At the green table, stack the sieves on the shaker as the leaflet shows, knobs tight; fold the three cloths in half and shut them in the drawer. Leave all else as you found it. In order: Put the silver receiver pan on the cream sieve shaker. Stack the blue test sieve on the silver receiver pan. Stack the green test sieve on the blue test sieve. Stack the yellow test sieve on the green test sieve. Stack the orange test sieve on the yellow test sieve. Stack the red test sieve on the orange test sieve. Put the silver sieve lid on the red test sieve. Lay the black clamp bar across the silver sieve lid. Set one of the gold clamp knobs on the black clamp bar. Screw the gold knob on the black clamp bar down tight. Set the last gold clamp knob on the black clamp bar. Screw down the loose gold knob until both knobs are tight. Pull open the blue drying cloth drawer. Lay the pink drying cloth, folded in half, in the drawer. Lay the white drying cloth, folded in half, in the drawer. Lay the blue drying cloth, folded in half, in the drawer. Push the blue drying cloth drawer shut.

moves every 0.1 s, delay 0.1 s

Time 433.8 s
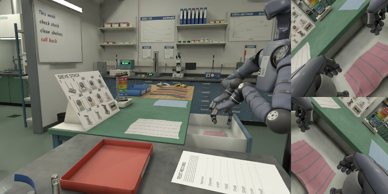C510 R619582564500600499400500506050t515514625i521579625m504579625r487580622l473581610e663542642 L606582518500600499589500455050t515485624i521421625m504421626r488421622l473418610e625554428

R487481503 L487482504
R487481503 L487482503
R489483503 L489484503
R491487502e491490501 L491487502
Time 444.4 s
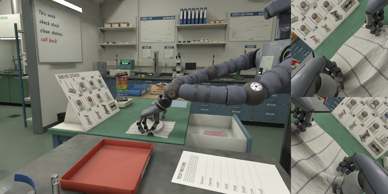C510 R515579513499600500400499504038t515524623i521576625m504578625r487579622l472580609e601518565 L504579468499600500590501456008t517457619i520440623m504429624r488431622l473429609e603530439

Rt500487501i500502501 Lt500497500i500504500m500506500l500506500
Rt500487501 Li500504500m500505500r500504500
Rt500487500i500499500 Lt500496499i500504499m500505500r500504500l500504500
Rt500488500 Lt500500501i500503500r500504500l500503500
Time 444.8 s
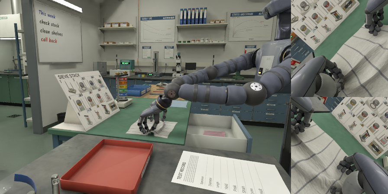C510 R515579513499600500400499504046t515518624i521579626m504578626r487579622l472581609e601518565 L504579468499600500590501456005t516458620i520443624m504434624r488438622l472436609e603530439

Lt499503501i500501500l500503500
Lt499505502m500502500r500502500l500502500
Lt499506502i500500501m500501501r500502500l500502500
Rt500496501 Lt499506502i500499501
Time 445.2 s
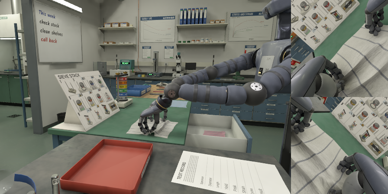C510 R515579513499600500400499504052t515511624i521578625m504578626r487579622l472581609e601518565 L504579468499600500590501456007t516461622i521443624m504436624r488441622l472439609e603530439

hold
Rt500498500m500500499 Lr500502500l500502500
Lt500502501
Rt500498500
Rt500499500 Lt500502501i500499501
Rt500499500m500500501
Rt501500500
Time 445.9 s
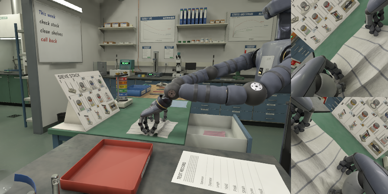C510 R516579513499600500400499504051t515512624i521578625m504578625r487579622l472581609e601518565 L504579468499600500590501456011t515466624i521443625m504436625r488444622l472442609e603530439

R500504500500500499500t500501500 Lm500502500r500501500l500501500
R500505500 Lt500501500
R500505500500500499500t500502500 L500504499
hold
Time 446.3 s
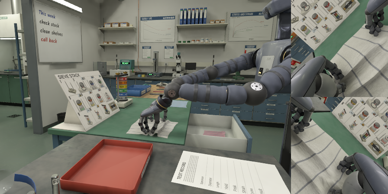C510 R516579513500600500400500504051t515512624i521578625m504579625r487579622l472581609e601518564 L504579468498600500590501456012t515466624i520443625m504435625r488445622l472443609e603530439

R500505500500500499500t500503500
hold
Rt501504500
hold
Rt501504500
Rt501505500
Rm500499500
hold
Rt501505500
Ri500499500r500499500l500498500
Rt500507500i500495500m500495500r500495500l500494500 L500505500t501492498i500504499m500504499
Rt500506500 Lt502481493i500510496m500507497
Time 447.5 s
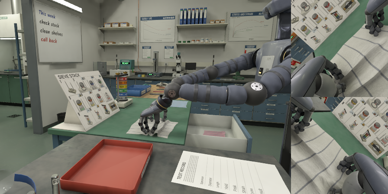C510 R516579513500600500400500504050t515514625i521579625m504579625r487579622l472580609e601518564 L504579468498600500590502456012t515466624i520443625m504436625r488445622l472443609e603530439

Rt500501500i500495500r500495500l500494500 Lt504471487i499516493m500510496
Ri500495500m500495500r500495500l500494500 L501504499t503474487i499516493m500509497
Ri500495500m500495500r500495500l500495500 Lr500501500l500501500
Ri500494500m500495500r500495500l500495500 L500504498i500518493m500503500r500502500
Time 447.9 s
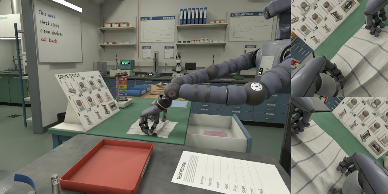C510 R515579513500600500400500504046t515514625i521574626m504577626r487572622l472571609e601518564 L504579469498600500590502456000t515457622i519444625m504445622r488445622l472443609e603530439

Ri500494500m500499500r500495500l500495500 Lt504475487m500503499l500502500
R501506500i500494500r500495500l500495500 L499505498i501519492m500504499r500502500l501502500
Ri500493500r500495500l500495500 L499505497t505474487i503520492r500502500l501502500
Rt500504499i500496499r501500500l500502500 Ll500502500
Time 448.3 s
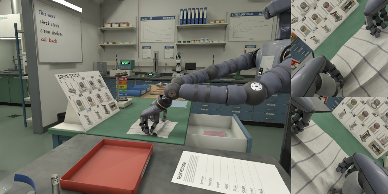C510 R515579513500600500400500504044t515514625i521571626m504576626r487565622l472565609e601518564 L504579469498600500590502456000t514458622i517445625m504446623r488447622l472445609e603530440

Rt501518497i499488497m500495499r500501500l500503500 Lt506473486m501504498
Rt502531492i499481494m500491497r500501500l501502500 Lr500501500
Rt503535489i499477493m500489497r500499500 Lt506472486
Rt503525491i499480494m500490498r500496500l500497500
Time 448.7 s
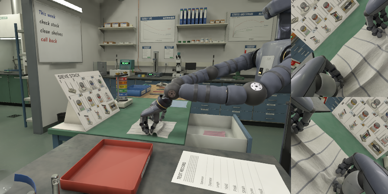C510 R516579513500600500400500504012t516537620i521560623m504569624r488565622l472567609e601518564 L504579469498600501590502456000t513458622i516445625m504446623r488449622l472447609e603530440

R500504500m500491499r500495500l500495500
R500505500t502515494i500486496m500491499r500494500l500494500 Li503520491m500505498l500501500
Rt502517493i500484495m500490498r500495500l500495500 L499504497m500506498
Ri499484494r500495500l500496500 Li502521491r500501500
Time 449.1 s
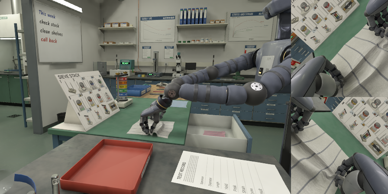C510 R515579513500600500400500504003t517542620i521556624m504564624r488560622l472561609e601518563 L504579468498600500590502456000t515457622i519444625m504446623r488449622l472447609e603530439

Rt502520491i498483493m500490497r500496500l500496500 L500505500t504472485
Ri499482493r500496500l500496500 Li499522491l501501500
Rt503521490m501491497 Lr500501500
Ri498480492m501491497r500497500l500497500 Lm500505498
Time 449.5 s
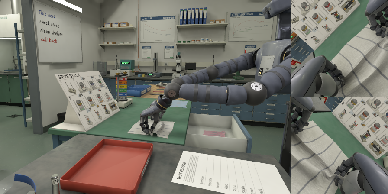C510 R515579513500600500400500504000t517543620i525554625m504561624r488555622l472556609e601518563 L504579468498600500590502456000t516457623i520445626m504448623r488450622l472448609e603530439

Rt502521490i492483493m501493498r500497500 Lt504471484i500522490l500501500
Rm500494499l500498500 Lt504470484r500501500
Rt504521490i493482493r500497500l500498500 Li500523490m501505498
Rt504522489i493481492m500493498l500497500
